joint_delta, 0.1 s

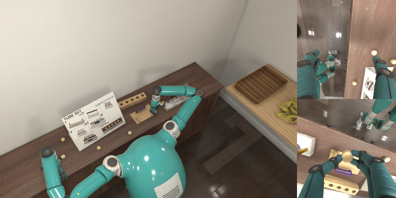R joints 109 104 -57 135 116 -93 -52, 352 -282 947, 0 2 -100, -39 92 2, 17, tips 0 -17 145, 12 19 146, -12 15 147. L joints 122 136 -78 118 -69 102 13, 298 502 977, 0 -1 -100, 100 1 0, 126, tips 0 75 145, 12 -74 147, -12 -74 147. Torso joints 357. Base. Camera -480 374 2382, 52 -37 -77, -56 -83 2

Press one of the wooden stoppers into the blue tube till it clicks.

R477574498454502492512485t500528485i500478491m500476489 L500499500500499500500500 B500500500
